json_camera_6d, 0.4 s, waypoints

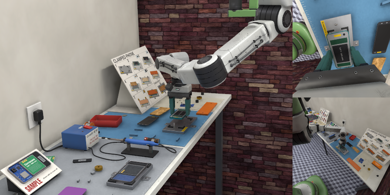R 147 63 1838, 4 96 27, -92 -7 39, 58. Base. Camera 1448, -4 -96 -27
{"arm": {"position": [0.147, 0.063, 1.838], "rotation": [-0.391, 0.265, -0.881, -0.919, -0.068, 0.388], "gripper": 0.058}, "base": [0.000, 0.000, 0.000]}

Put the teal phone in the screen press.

{"arm": {"position": [0.148, 0.093, 1.846], "rotation": [-0.391, 0.264, -0.882, -0.919, -0.070, 0.387], "gripper": 0.049}, "base": [0.000, 0.000, 0.000]}
